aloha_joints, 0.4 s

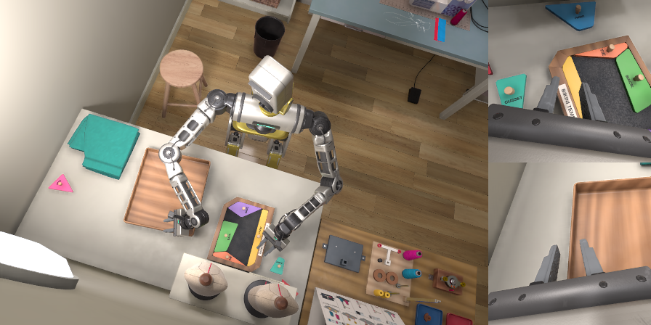R joints 79 32 -89 73 -136 104 115, 568 -332 110, 15 -68 -72, -97 -22 1, 33. L joints 44 30 -45 92 -133 61 6, 585 105 80, 56 -40 -72, -58 -82 0, 33. Torso joints 394. Base. Camera 778 -110 1648, -35 3 -94, -18 98 10
[0.769, 0.527, -0.782, 1.608, -2.327, 1.072, 0.100, 0.30, 1.383, 0.561, -1.553, 1.270, -2.377, 1.812, 2.016, 0.30, 0.394, 0.000, 0.000, 0.000]

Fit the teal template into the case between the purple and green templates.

[0.754, 0.667, -0.707, 1.508, -2.157, 0.998, -0.073, 0.30, 1.383, 0.561, -1.553, 1.270, -2.377, 1.812, 2.016, 0.30, 0.394, 0.000, 0.000, 0.000]
